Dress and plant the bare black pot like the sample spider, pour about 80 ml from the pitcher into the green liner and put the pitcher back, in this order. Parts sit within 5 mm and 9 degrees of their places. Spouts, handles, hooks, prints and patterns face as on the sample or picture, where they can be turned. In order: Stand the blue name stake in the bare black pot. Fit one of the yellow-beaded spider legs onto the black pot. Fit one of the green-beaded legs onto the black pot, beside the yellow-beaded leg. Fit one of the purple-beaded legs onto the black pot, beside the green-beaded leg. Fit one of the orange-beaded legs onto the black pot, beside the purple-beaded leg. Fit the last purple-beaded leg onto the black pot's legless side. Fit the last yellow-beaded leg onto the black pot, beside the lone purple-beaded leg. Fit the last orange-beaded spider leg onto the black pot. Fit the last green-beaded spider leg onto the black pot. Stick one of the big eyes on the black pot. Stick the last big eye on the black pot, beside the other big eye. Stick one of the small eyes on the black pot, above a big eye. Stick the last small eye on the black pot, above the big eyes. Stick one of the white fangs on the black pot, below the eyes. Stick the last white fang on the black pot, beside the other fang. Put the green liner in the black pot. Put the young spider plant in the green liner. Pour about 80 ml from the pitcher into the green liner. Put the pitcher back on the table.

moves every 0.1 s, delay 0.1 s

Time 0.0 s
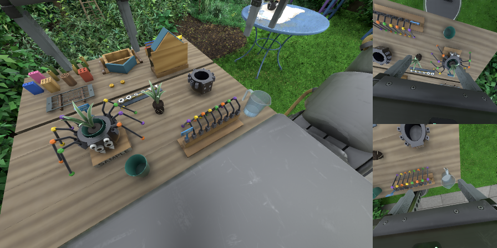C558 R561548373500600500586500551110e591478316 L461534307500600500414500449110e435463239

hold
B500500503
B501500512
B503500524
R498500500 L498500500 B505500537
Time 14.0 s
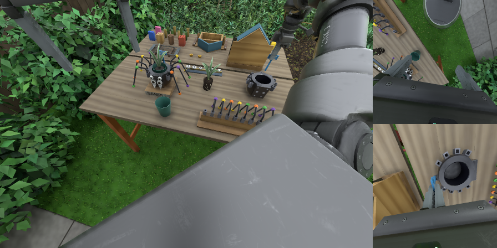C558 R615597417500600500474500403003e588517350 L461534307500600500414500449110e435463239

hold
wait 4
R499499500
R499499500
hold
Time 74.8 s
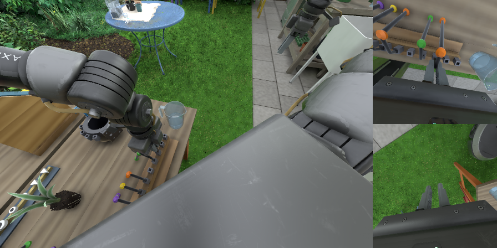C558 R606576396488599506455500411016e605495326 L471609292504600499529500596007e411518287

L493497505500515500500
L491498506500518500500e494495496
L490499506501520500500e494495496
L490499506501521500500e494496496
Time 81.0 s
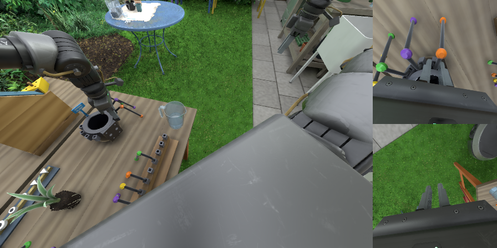C558 R606576396488599506455500411016e605495326 L418616334500600500546500411018e399517281

L500487500
L500485500
L500485500
L500490500
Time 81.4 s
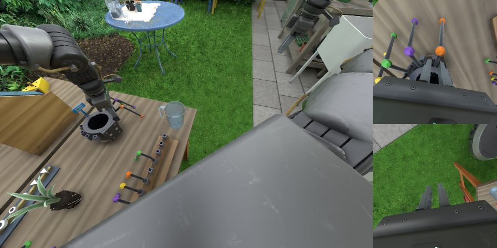C558 R606576396488599506455500411016e605495326 L418612335500600500546500411018e400515281

hold
hold
hold
hold
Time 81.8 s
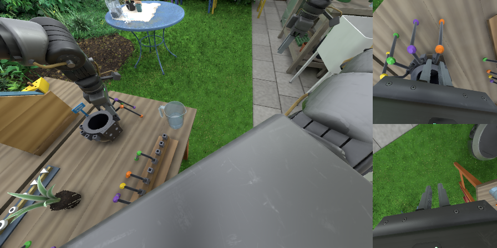C558 R606576396488599506455500411016e605495326 L418610335500600500546500411018e400513280

R500498499 L500498499
R500494499e502495500 L500494499e498494500
R500487500e502488501 L500487500e498488500
R500480500e501480501 L499480500e499480500
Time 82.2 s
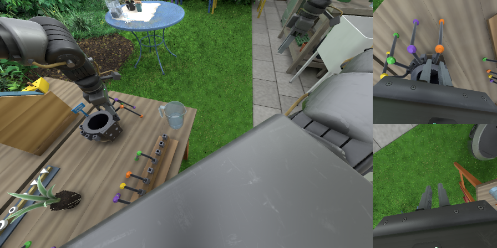C558 R606576396488599506455500411016e605495326 L418610335500600500546500411018e400512280

R500475500e499476500 L500475500e500476499
R499469499e497473499 L500470499e500472498
R499471500e498474500 L500471500e500473498
R499474500e500476500 L500474500e500475499
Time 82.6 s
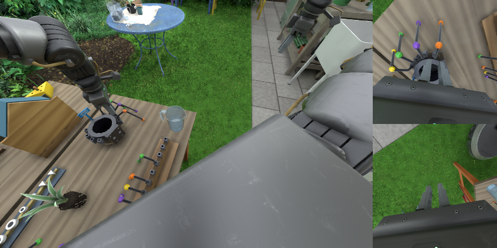C558 R606576396488599506455500411016e605494326 L418609335500600500546500411018e400511280

R500478500e501478500 L500478500e500477500
R500477500e500477500 L500478500e500477500
R500477499e500477500 L500477500e499477500
R500477499e500476500 L500476499e499477500
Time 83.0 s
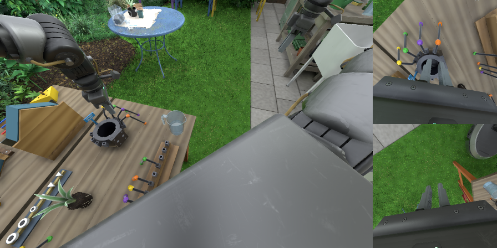C558 R606575396488599507455500411016e605494326 L418609335500600500546500411018e400511280

R500476499e500476500 L500476499e499476500
R500477500e500477500 L499477499e500476500
R500476500e500477500 L500477500e500477500
R500477500e500477500 L500477500e500477500
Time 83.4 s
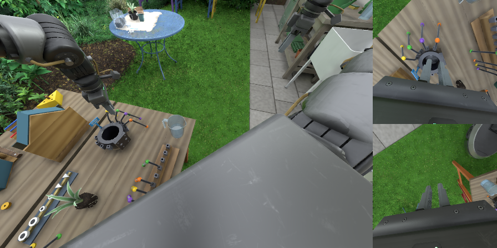C558 R606575396488599506455500411016e605495326 L418609335500600500546500411018e400512280

R500477500e500477500 L500477500e500477500
R499478500e501478500 L499478500e500477500
R499482499e502480501 L500482500e499480501
R500488499e503485501 L500488500e499486501
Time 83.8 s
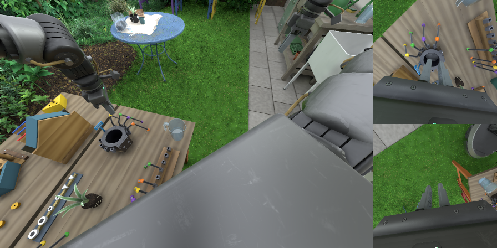C558 R606575396488599506455500411016e605495326 L418609335500600500546500411018e400512279

hold
hold
hold
hold
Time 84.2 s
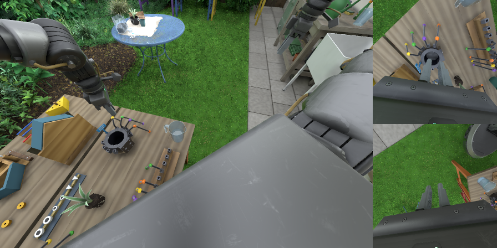C558 R606577396488599506455500411016e606496326 L418611335500600500546500411018e399514280

hold
hold
B494500499
L500500500 B480500498
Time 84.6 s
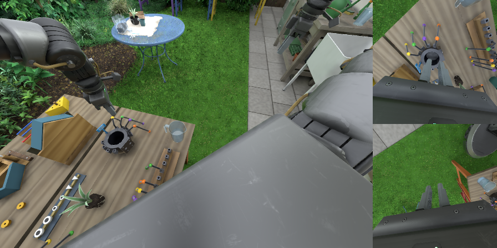C558 R606577396488599506455500411016e606496326 L418610335500600500546500411018e400513280

B464500496
R503497494 B453500495
B450500494
B456500494
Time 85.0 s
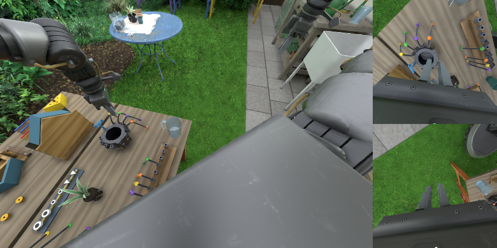C558 R606577395488599506455500411016e606496324 L418611334500600499546499411018e401513278

B469500496
hold
hold
hold
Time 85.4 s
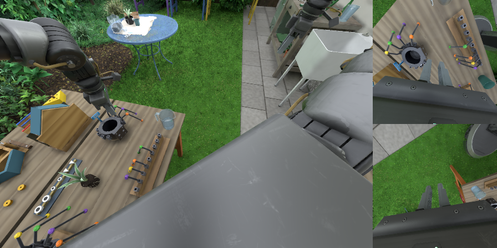C558 R605576396487599507455501411016e604496328 L418609335499600501546501411018e398514282

hold
hold
hold
hold
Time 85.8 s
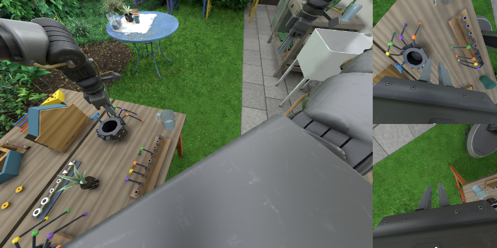C558 R606577396488599506455500411016e606496325 L418611334500600500546500411018e400514279

hold
hold
hold
hold
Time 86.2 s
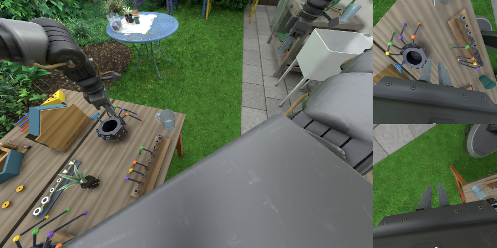C558 R606577396488599506455500411016e605496326 L418610335500600500546500411018e400514280

L503500493500501500506
L505504487500503500500
L508510479499507499500
L511515472499510499500
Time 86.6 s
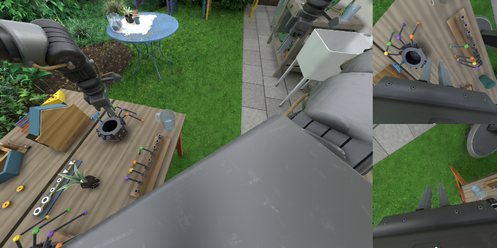C558 R606577396488599506455500411016e605496326 L419611333500600500545500411023e398513280

L515521462499513499500
L518525456499515499500
L520528453499515498500
L521529453499515498500
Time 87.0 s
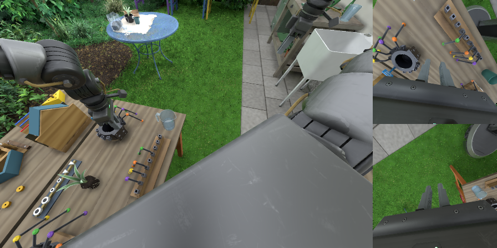C558 R606577396488599506455500411016e605496326 L424619319501600499530499404024e394515277

L520529454499514499500
L520528454500514499500e499514505
L520527453500514499500e502515507
L520525451500514499500e502517508
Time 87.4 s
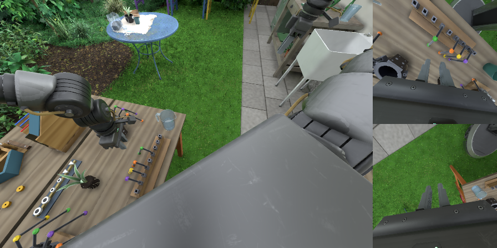C558 R606577396488599506455500411016e606496326 L432630301502600498510498401024e391520278

L519523451500515499500e505520510
L518521450501515499500e509521512
L515517455501515499500
L513512462501513499500
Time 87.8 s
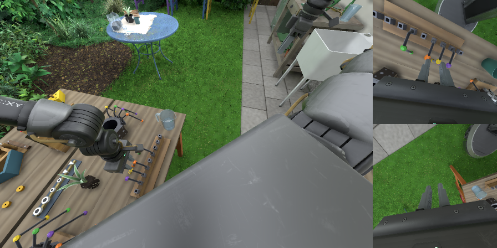C558 R606577396488599506455500411016e605496326 L440639282503600498490499400024e393527282

L509508472501510499500
L506505481501507500500
L502503490
hold
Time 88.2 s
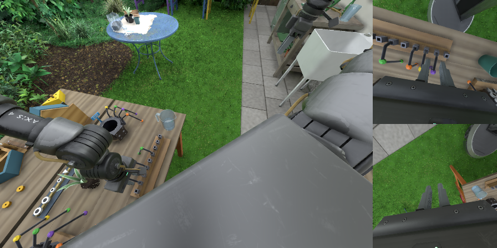C558 R606577396488599506455500411016e605496326 L444643271504600499477500403024e396534285

hold
hold
hold
L500505500
L501513500499500500500e493521500
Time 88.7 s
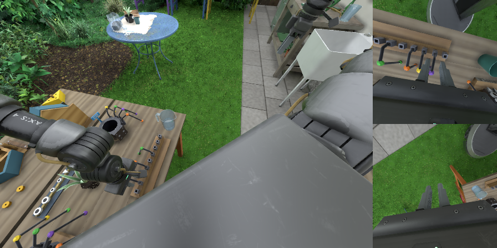C558 R606577396488599506455500411016e605496326 L444643269503600500475500403024e397534285

L501523500e489537499
L500529500e489544498
Re500501500 L500527500e490539496
L500521499e492531497
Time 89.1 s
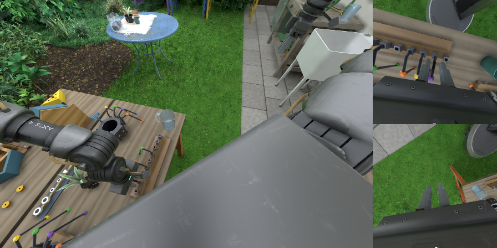C558 R606577396488599506455500411016e605496326 L444651269503600498475499403024e394546285

L500510499
L500504499
hold
hold
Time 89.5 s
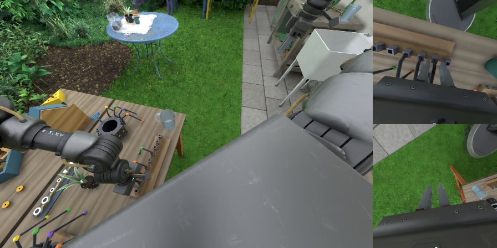C558 R606577396488599506455500411016e606496326 L444656269503600499475500403024e392554284

L500500500500500500476
hold
hold
hold
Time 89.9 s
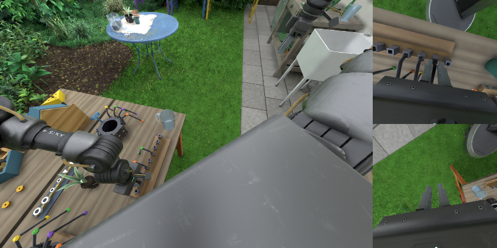C558 R606577396488599506455500411016e606496326 L444656269503600499475500403014e392554284

L500499500
L500494500
L500487500
L499481500
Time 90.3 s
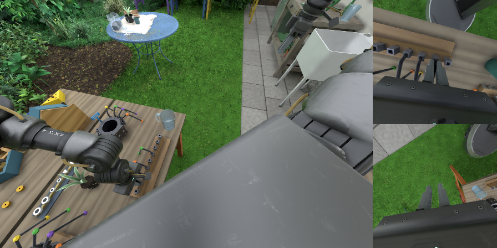C558 R606577396488599506455500411016e606496326 L444656269503600499475499403007e392553284

L497477501
L488478505499499500500
L477480509499498501500
L463484516498496502500
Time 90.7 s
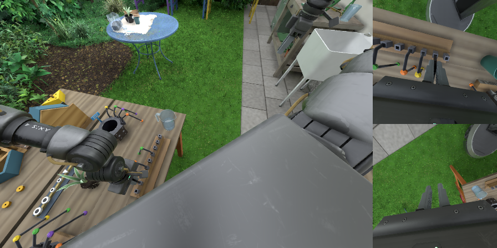C558 R606577396488599506455500411016e605496326 L443648270503600498475499403007e390545283

L454486522498495503500e467475472
L449489526498494503500e470479471
L449491529499493503500e474483473
L450494531499493503500e477491476
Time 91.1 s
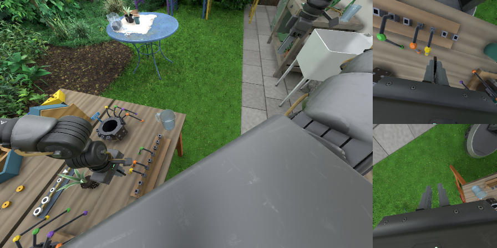C558 R606577396488599506455500411016e606496326 L429643276501600496480496402007e378536273

L450495533500494503500e479501478
L451497534500494502500e483505482
L452498535500494501500e489504488
L453499537500494501500
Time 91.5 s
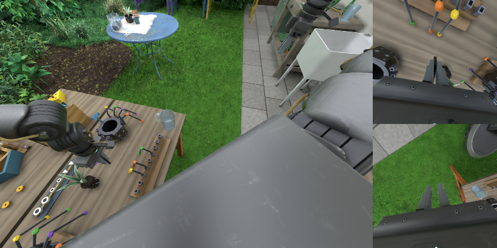C558 R606577396488599506455500411016e605496326 L407640290498600495490494401007e369535264

L454500538501493502500
L457501540501493502500
L458502542501492501500
L460503544501492501500
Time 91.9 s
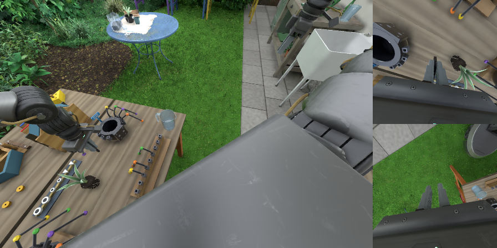C558 R606577396488599506455500411016e606496326 L389640305497600494499494400007e369536264

L462505545502491501500
L465506548503490500500
L470508549503488500500
L478510545503487499500
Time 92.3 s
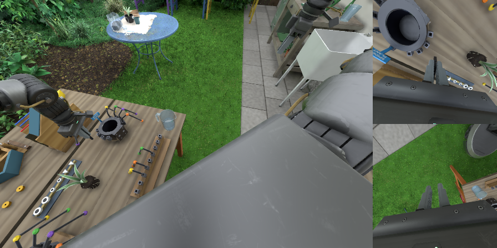C558 R606577396488599506455500411016e606496326 L376641320497600495510495401007e376541271

L486511539503487499500
L493511528503490499500
L499509518503493500500
L501506507
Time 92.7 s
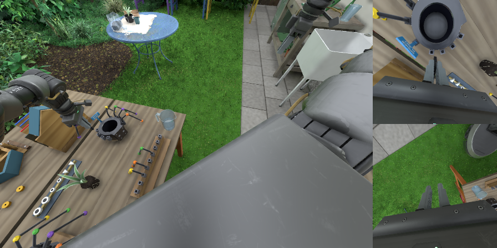C558 R606577396488599506455500411016e606496326 L367645336500600498526498404007e389554282

hold
L500501500
hold
hold
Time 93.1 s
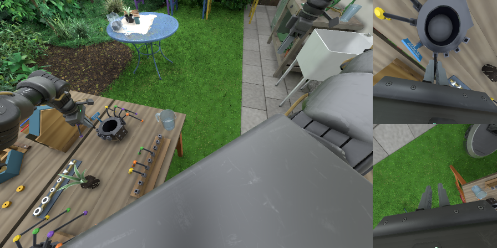C558 R606577396488599506455500411016e606496326 L367647340500600500530501405007e391556284

hold
hold
hold
L501504500
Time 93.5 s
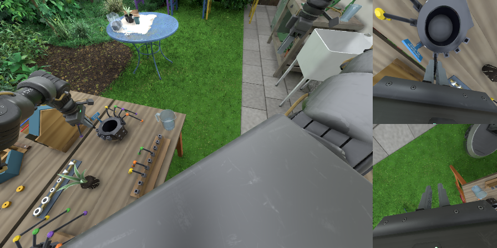C558 R606577396488599506455500411016e606496326 L367647340500600500530500405007e391556284

L503508500
L503512500499500499500
L501513500
L500516500
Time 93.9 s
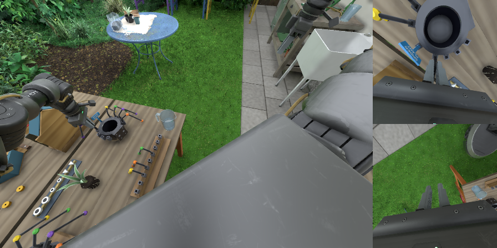C558 R606577396488599506455500411016e606496326 L368650340501600500530499405007e393558284

L500516500
L501516499
L501515500
hold
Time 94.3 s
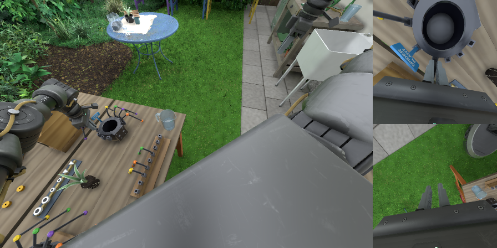C558 R606577396488599507455500411016e605496326 L368655340500600500530500405007e395564285

L501506500
hold
hold
hold
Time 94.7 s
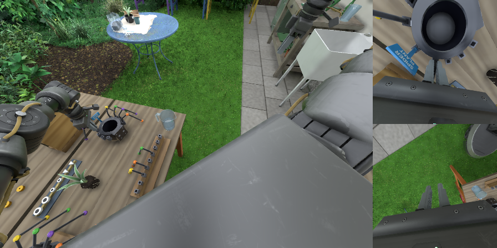C558 R606577396488599506455500411016e605496326 L368657340500600500530499405007e396566286

L501503500500500500511
hold
hold
hold
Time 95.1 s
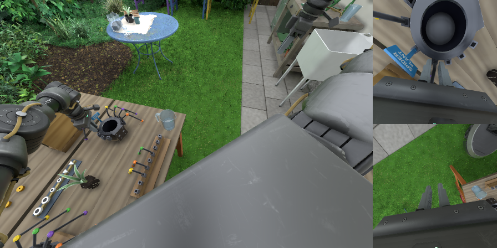C558 R606577396488599506455500411016e606496326 L368657340500600499530499405018e397566285

L499496500
L499490499
L500483499
L501479498
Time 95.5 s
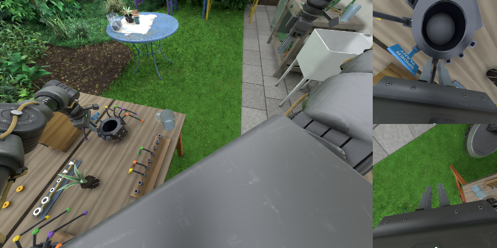C558 R606577396488599506455500411016e606496326 L368655340500600500530500405018e396565285

L505479491500501499500
L512483480
L521485469500504498500
L530488460501507496500
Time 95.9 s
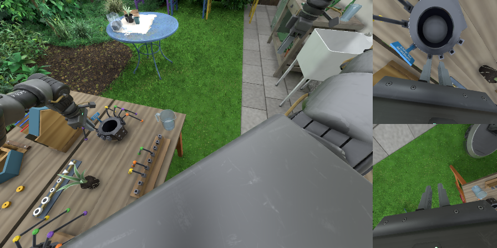C558 R606577396488599506455500411016e605496326 L371648335501600500529499404018e387554280

L536489455501510494506
L541491454501510494500
L544492456501510495500
L546494458500510496500
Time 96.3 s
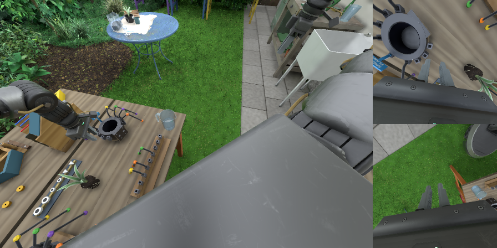C558 R606577396488599506455500411016e606496326 L385644319507600501517500401024e370545266

L547494459500510496500
L549495461500509497500
L550495463500509498500
L551497464500509499500
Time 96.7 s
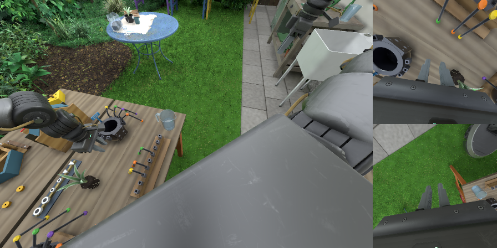C558 R606577396488599506455500411016e606496326 L404641303511599502505501400024e364543259

L551498466500509500500
L553499468500509500500e516499520
L553500470499510501500
L552501471499510502500
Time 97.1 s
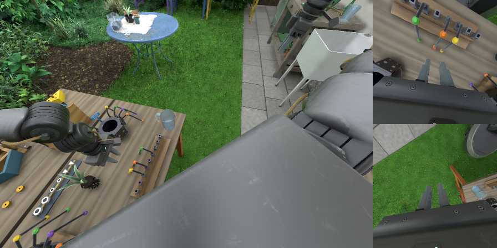C558 R606577396488599506455500411016e606496326 L421640292511599502494502400024e368543263

L549504472500510503500
L543506475500510504500
L534507481499508504500
L523507487499506503500
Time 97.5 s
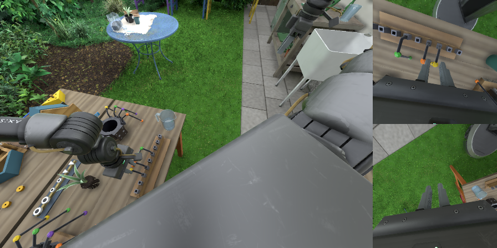C558 R606577396488599506455500411016e605496326 L440641281507600500480502402024e381545277

L512505493
hold
L500501498500500500500
L499500499
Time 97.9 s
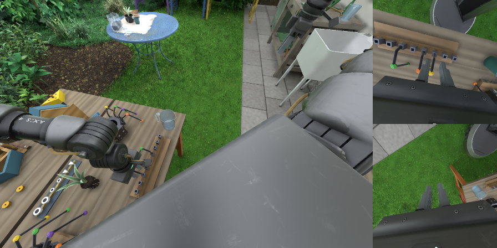C558 R606577396488599506455500411016e605496326 L446643278504600499475500403024e390547283

hold
hold
L501506501
L500513501
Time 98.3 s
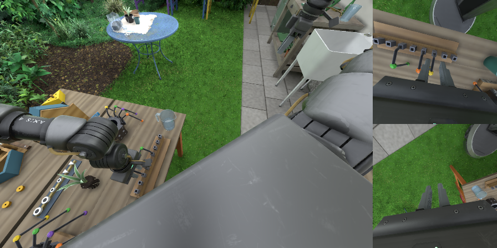C558 R606577396488599506455500411016e605496326 L446643278504600499475500403024e390547283

L500523501
L499528501e503524500
L500527500
L500520500500501501500
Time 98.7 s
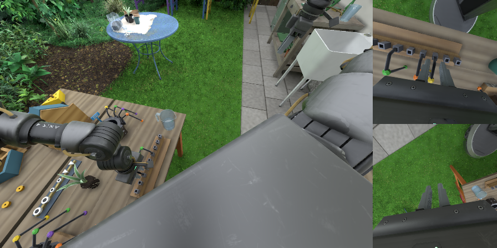C558 R606576396488599506455500411016e606496326 L447652278504600499475500403024e390553283

L500510500
L500504499500500500500
hold
hold
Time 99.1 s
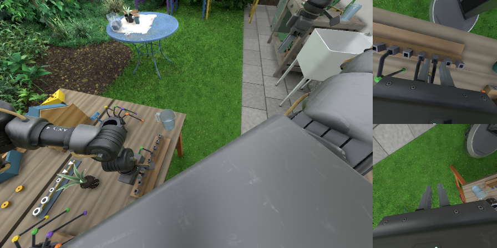C558 R606576396488599506455500411016e605496326 L446656278503600499475500403024e391558283

hold
L500500501500500500476
hold
hold
hold
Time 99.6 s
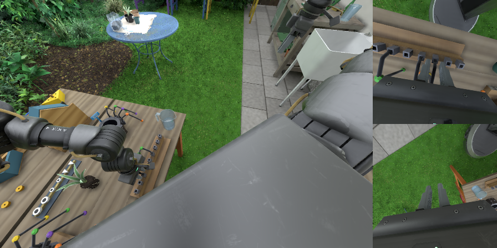C558 R606576396488599506455500411016e605496326 L446656278503600499475500403023e391558283

hold
hold
L500496499
L500491499
L500485500
